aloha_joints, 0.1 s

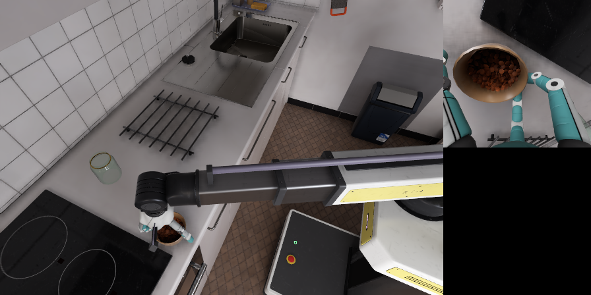R joints -29 99 149 -6 -81 31, 695 335 927, 18 -1 -98, 98 -1 18, 84, tips 0 -110 129, 17 10 147, -17 10 147. Torso joints 689. Camera 403 500 1641, 27 -56 -78, -91 -42 -1
[-0.513, 0.099, 0.149, -0.099, -1.415, 0.533, 0.59, 0.000, -0.110, 0.129, 0.017, 0.010, 0.147, -0.017, 0.010, 0.147, 0.689]

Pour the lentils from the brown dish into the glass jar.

[-0.513, 0.099, 0.149, -0.100, -1.415, 0.533, 0.58, 0.000, -0.110, 0.129, 0.016, 0.010, 0.147, -0.016, 0.010, 0.147, 0.689]
